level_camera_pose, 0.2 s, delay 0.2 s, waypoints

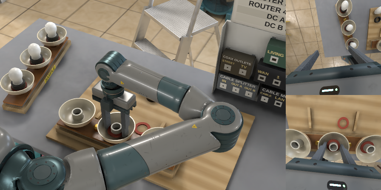R -91 962 837, 0 100 0, 86 0 -52, 57. L -591 712 1193, 0 100 0, 90 0 -43, 128. Base. Camera 1917, 0 70 72, 100 1 0
R477741459500600500586500448057 L352678548500600500590500457128 B500500500

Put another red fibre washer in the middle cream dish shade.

R477741459500600500585500448045
